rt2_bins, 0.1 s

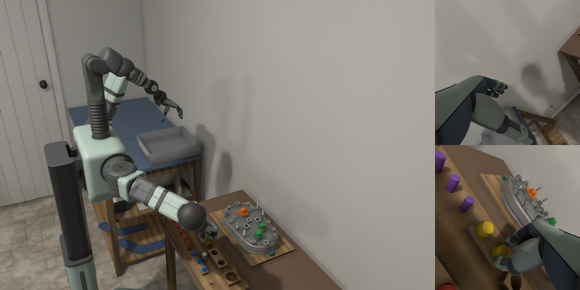R 391 -237 29, -1 0 -100, 98 18 -1, 9, tips 13 24 104, 13 54 105, 5 37 60, -8 34 54. L 463 332 347, 0 0 -100, -100 0 0, 81, tips 13 10 103, 18 -89 104, 3 -89 105, -11 -90 102. Base. Camera -140 -1276 1108, 42 78 -47, 89 -46 3

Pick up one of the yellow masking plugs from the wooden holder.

0 131 128 136 128 127 129 255 128 128 128 128 127 127 128 128 127 128 128 128 128 128 128 128 128 128 0 128 128 128 128 128 128 128 128 128 128 128 128 128 128 128
